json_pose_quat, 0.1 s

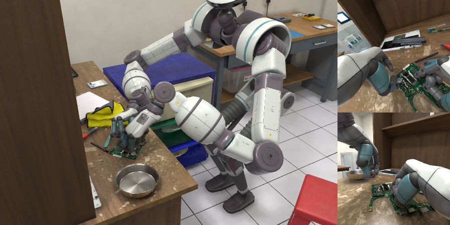R 748 142 15, 32 68 -66, 84 12 53, 0, tips 30 55 100, 25 62 154, 9 54 94. L 740 231 45, 11 -13 -98, -89 -45 -4, 5, tips 24 -40 133, 26 -76 135, 8 -54 93. Camera 1086 1169 811, -40 -75 -52, -88 47 0
{"right": {"position": [0.748, 0.142, 0.015], "rotation": [0.072, -0.523, -0.746, -0.405], "gripper": 0.000, "thumb": [0.030, 0.055, 0.100], "index": [0.025, 0.062, 0.154], "middle": [0.009, 0.054, 0.094]}, "left": {"position": [0.740, 0.231, 0.045], "rotation": [0.027, 0.846, -0.525, 0.085], "gripper": 0.005, "thumb": [0.024, -0.040, 0.133], "index": [0.026, -0.076, 0.135], "middle": [0.008, -0.054, 0.093]}}

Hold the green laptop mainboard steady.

{"right": {"position": [0.749, 0.143, 0.011], "rotation": [0.072, -0.525, -0.747, -0.402], "index": [0.026, 0.055, 0.152], "middle": [0.008, 0.055, 0.094]}, "left": {"position": [0.737, 0.224, 0.025], "thumb": [0.024, -0.039, 0.133]}}
